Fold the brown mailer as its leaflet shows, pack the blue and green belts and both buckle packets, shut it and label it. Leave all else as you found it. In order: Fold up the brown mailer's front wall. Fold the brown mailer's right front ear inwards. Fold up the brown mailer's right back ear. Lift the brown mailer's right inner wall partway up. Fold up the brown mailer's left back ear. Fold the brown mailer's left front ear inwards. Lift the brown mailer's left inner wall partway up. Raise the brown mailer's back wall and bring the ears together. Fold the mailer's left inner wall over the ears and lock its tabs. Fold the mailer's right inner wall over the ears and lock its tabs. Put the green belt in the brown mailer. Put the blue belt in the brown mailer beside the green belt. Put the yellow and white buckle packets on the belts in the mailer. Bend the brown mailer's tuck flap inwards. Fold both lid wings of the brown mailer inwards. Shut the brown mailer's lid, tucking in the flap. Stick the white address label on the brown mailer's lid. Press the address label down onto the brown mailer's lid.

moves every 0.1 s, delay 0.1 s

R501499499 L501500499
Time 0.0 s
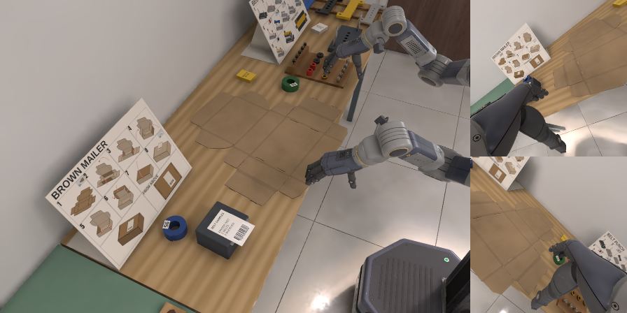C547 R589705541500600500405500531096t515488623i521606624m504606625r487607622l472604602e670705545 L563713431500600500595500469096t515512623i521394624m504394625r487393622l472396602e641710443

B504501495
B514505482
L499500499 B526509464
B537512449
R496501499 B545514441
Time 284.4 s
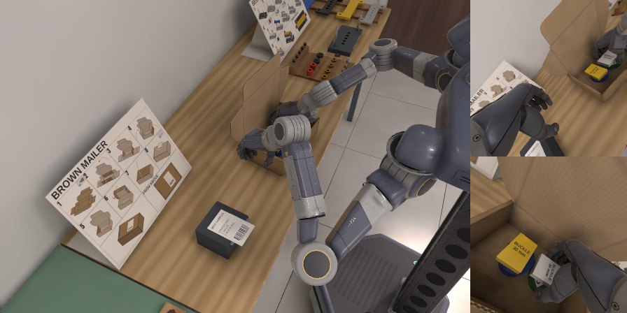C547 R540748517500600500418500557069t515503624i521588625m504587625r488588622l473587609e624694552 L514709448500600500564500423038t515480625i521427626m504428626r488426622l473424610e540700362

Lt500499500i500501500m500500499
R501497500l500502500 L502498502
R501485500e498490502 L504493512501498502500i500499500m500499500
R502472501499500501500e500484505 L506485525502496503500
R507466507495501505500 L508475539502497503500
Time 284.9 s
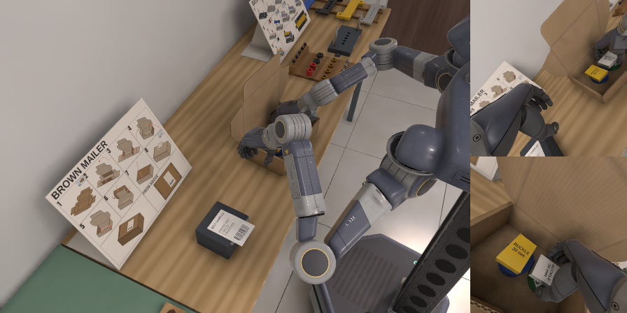C547 R540743517500600500418500557067t515506624i520587625m504588625r488588622l473589609e624690553 L515707452498600501566502425035t515479625i521429626m504428625r488427622l473425610e536697367

R513467516491502510500 L509468548502497503500
R521474528485503516500 L511464554502497503500
R527478537482504520500e581524512 L510463557502498502500e476461557
R529468540482504520500e580517504 L509465559502498502500e485461558
R528457540484503518500e570508497 L507468559502498502500e492465559
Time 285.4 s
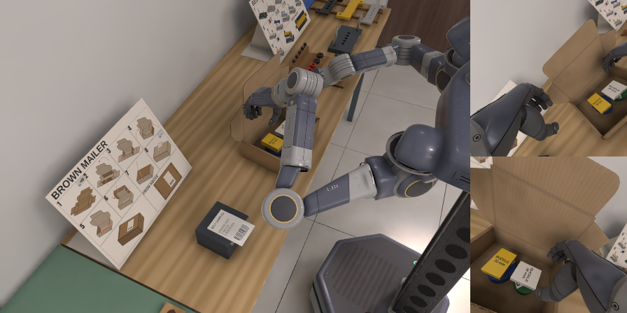C547 R549727530473594477422493562067t515506624i520587625m504588625r488588622l473589609e658696560 L519689480494600504570507429036t515479625i521428625m504428625r488427622l473425610e521677396

R526452541485503517500 L504471560502499502500
R522455541484503517500 L501474560502499502500
R509469544483503518500 L501476558
R495485546483504518500 L501480553501499501500e514478548
R488497539486504515500 L500493537e511488531
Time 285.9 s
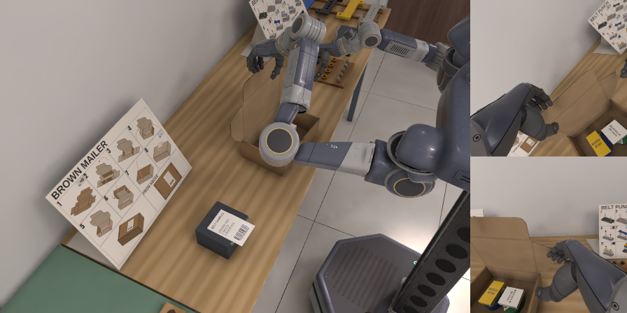C547 R557705553443568455430487570067t515506624i520587625m504588625r488588622l473589609e679704553 L521674513491599506571511431036t515479625i521428625m504428625r488427622l473425610e525661427

R487504527490502511500 L499504520e505501514
R491504512495501506500 L498506506501500501500e501505504
Le500501500
hold
hold
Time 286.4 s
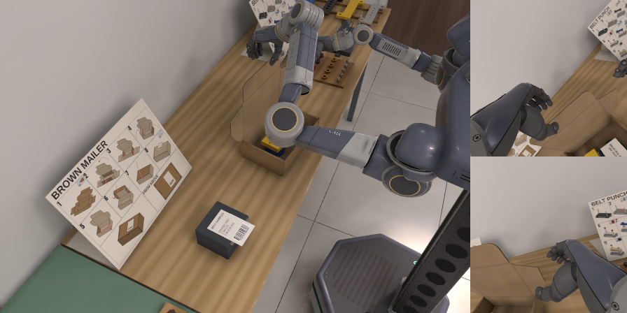C547 R552705563433553449434487574067t515506624i520587625m504588625r488588622l473589609e676710550 L520675522490599507572512431036t515479625i521428625m504428625r488427622l473425610e527661431

R501499499500500500500 L501500499
hold
Rt500510500i501491500m500492500r500492500l500494500 L499504499t500494500i500505500m500504500r500506500l500504500
Rt500513500i501488500m500488500r500488500l500490500 L499512499
Rt500513500i500488500m500488500r500488500 L498517499t500494500i500505500m500504500r500506500
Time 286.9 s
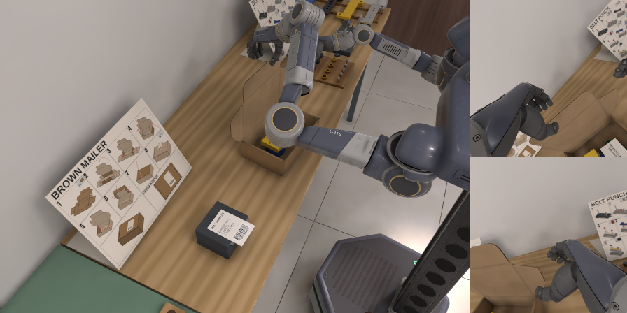C547 R553705563432553449434487574058t515510624i521583625m504584625r488584622l473585610e676710550 L520676522490599507572512431031t515476625i521431625m504430625r488430622l473427610e527663431

Rt500502500i500499500m500499500r500494500l499495499 L498518499t500495500i500505500m500504500r500506500l500504500
Rt501513498i499493499m500497499r500495500l499495500 L498518499t500495500i500505500m500504500r500506500l500504500
Rt500502500i500496500m500496500 L498518500t500495500i500505500m500504500r500506500l500505500
Rt500503500m500495500 L499513499500500499500t500495500i500505500m500504500r500506499l500505500
Ri500501500m500501500 L500505499t500495500i500505500m500504500r500506500l500505500
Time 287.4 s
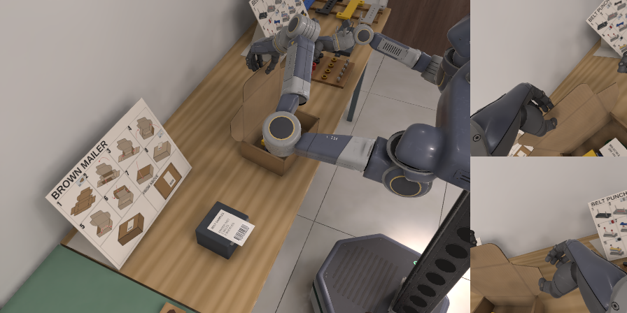C547 R553705563433553449434487574035t515523624i521572625m504574625r488573622l472575609e676710550 L519686522490599506572512431016t515468625i521438625m504436625r488440622l473433610e526669430

Rt501513498i500493499m500498500 Lt500495500i500505500m500504500r500506500l500506500
Rt500499500i500499500m500500501 Lt500495500i500506500m500504500r500505500l500506500
Rt500508499i500495500m500496500 L501499498t500495500i500506500m500504500r500505500l500506500
Rt499493501i500504501m500499500 Lt500495500i500506500m500505500l500506500
Lt500499499i500501499m500505500l500506500
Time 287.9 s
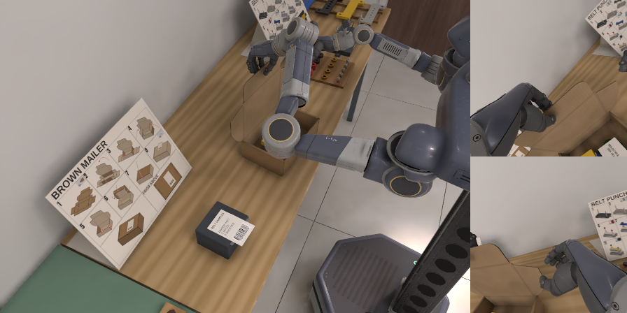C547 R553705563433553449434487574029t516527623i521569625m504573626r488572622l472574610e676710550 L519687523491599506572511431004t515462625i521445626m504441625r487447622l473441610e526669430

Lm500505500
Ri500501500 Lm500505500
Lt500490497i499507498m500500499r500503500l500504499
L503500496505500507500t502477492i498514496m500502498
L510501491513500519500t504466484i498520492m500506495e493508481
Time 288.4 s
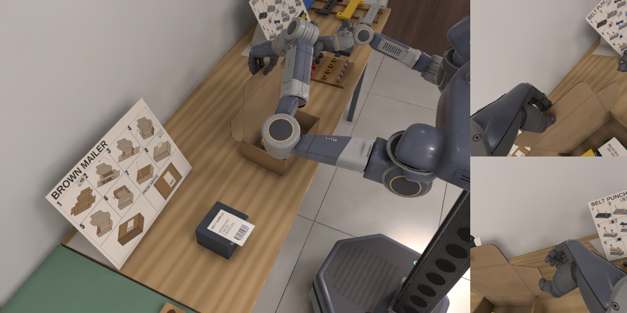C547 R553705563433553449434487574035t515522624i521572626m504572625r488572622l472574610e676710550 L519687522491599506572511431000t515462624i521445625m504448625r487450622l473448610e526669430

Re498499501 L514503489516500524500t504465482i498522490m500508495r501507497e493511477
Re499498501 L513505490514500521500l501502499e496512484
L511508491513499518500t504467483e498514489
L510512492514499519500m501507497r502506497e499517491
L509516493514500520500e501519494
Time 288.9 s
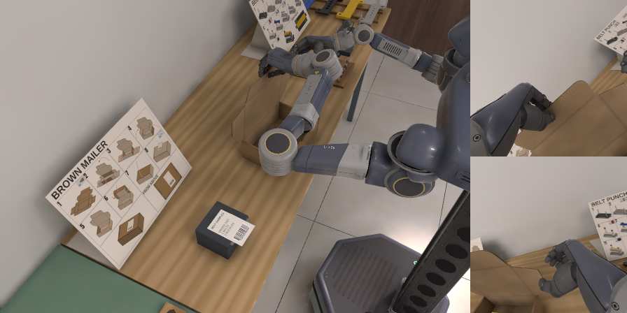C547 R553705563432553449434487574035t515522624i521572626m504572625r488572622l472574610e676709550 L524688519453582533558557441000t516459624i522446626m503448624r487450623l472448609e523676419

L506520494513500520500e502521496
L503523497513499520500t503468483r501508496e503523499
L499526500513499519500e503522500
L497525501512500517500e505520503
L497524502511500515500e505518505
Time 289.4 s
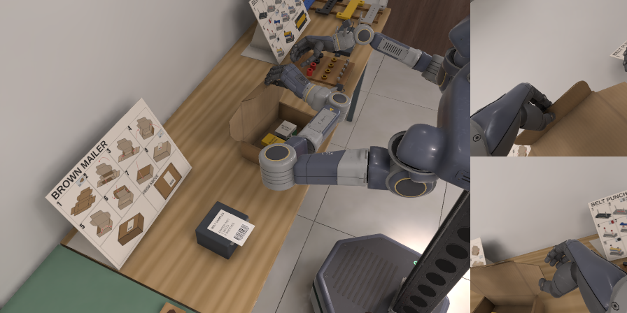C547 R553705563433553449434487574035t515522624i521572626m504572625r488572622l472574610e676709551 L526694517429551549532585459000t516458624i522446626m504447624r486450622l473450608e524684418

L497521502509499513500i497523489r502506497
L497518502507499511500
L498514501504500507500
L498509500501500503500
L499505500
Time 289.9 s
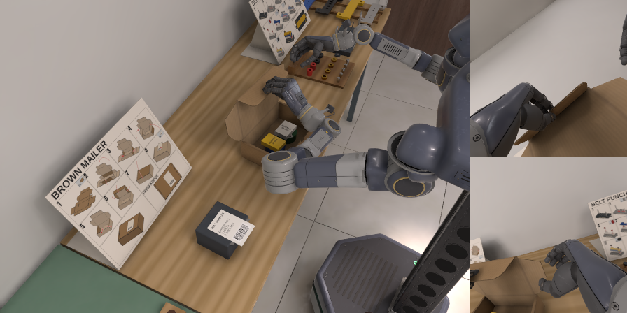C547 R553705563433553449434487574035t515522624i521572626m504572625r488572622l472574610e676709551 L525701518420523556510596474000t516459624i521446626m504448624r487451622l473451608e526692421

Lt502467483m501506497r502507497
hold
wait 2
R499499499
hold
hold
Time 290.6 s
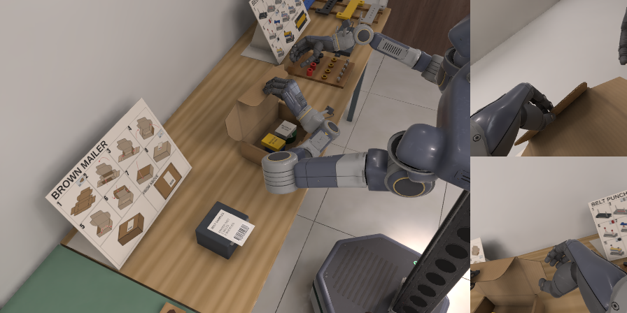C547 R552705563433553449434487574035t515522624i521572626m504572625r488572622l472574610e676709551 L525701518420523556510596474000t516459624i521446626m504448624r487451622l473451608e526692421

hold
Lt500482493i499512496m500503499r501503498
Lt501500500i500501500m500501500r500501500
Lt500501500i500499500m500498500r500498500l500498500
Lt500502500i500497500m500497500r500497500l500497500
Lt500503499i500497499m500496499r500496500l500495500
Lt500508499i500492499m500492500r500492500l499492500
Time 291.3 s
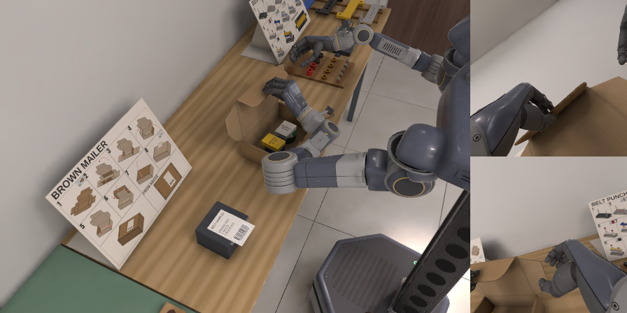C547 R552705563433553449434487574035t515522624i521572626m504572625r488572622l472574610e676709551 L525702518420524556510596474003t516461625i521442627m504445624r487448622l473449608e526692421

Lt499515499i500484498m500482500r500482500l499485501
Lt499515500i499483497m501481500r499475499l499481501
Li499487497m501481500r501480498
Lm500494501r501492498l500491500
Lt500501500i500500501m500503501r501503500
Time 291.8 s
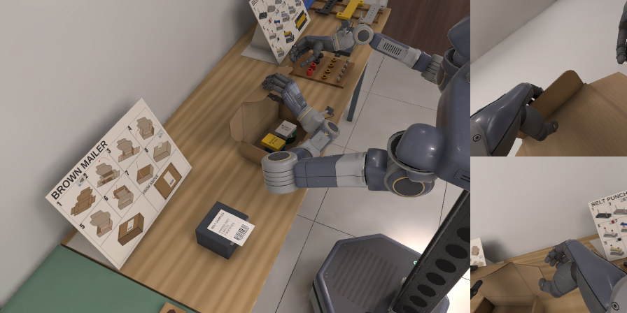C547 R552705563433553449434487574035t515522624i521572626m504572625r488572622l472574610e676709551 L525702519420524556511596474039t515477624i521424624m505424624r487424622l472429609e526692421

Li500503501m499507500
Li501505501m500506500r500504501
Li501506501
Li500505501
Li500505501
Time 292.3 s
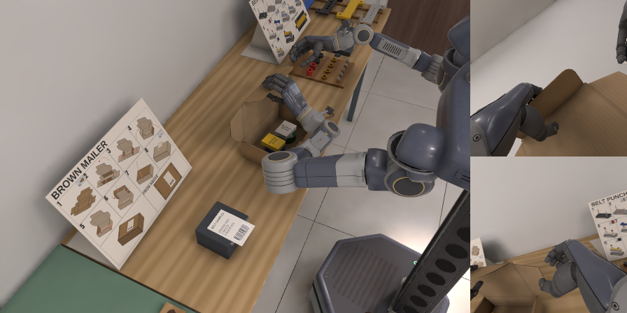C547 R552705563433553449434487574035t515522624i521572626m504572625r488572622l472574610e676709551 L525702519420524555511596473037t515478624i521426625m504428625r488427622l472426609e526692421

L502497497499500498500
L506492494496500494500i500504500
L510486492494500490500
L513481490492500488500e496489496
L517475487491500487500i500499500e496486498
